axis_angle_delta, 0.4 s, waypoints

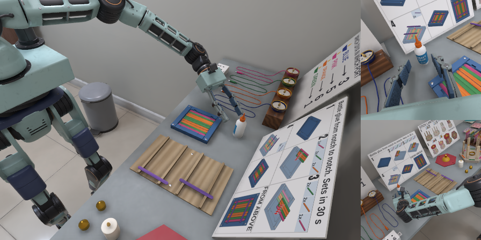R 556 481 67, 84 -28 -46, -31 -95 1, 60. Base. Camera 762 -125 606, -42 58 -69, 79 61 3

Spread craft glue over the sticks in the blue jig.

position: 3.7 -1.6 -2.2; rotation: -0.10 -0.05 0.99 0.2
base: 0.0 0.0 0.0
